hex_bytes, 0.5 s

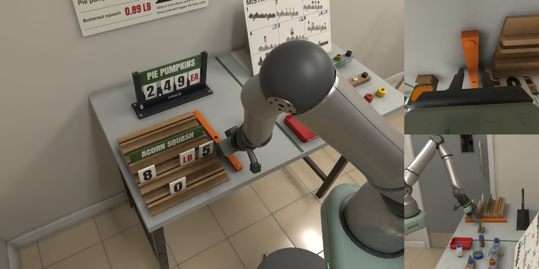R 105 789 595, -25 87 43, -86 0 -51, 36. Camera 807, 3 77 64, 100 -4 0

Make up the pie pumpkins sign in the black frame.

7D57FC7B4800800800FF7
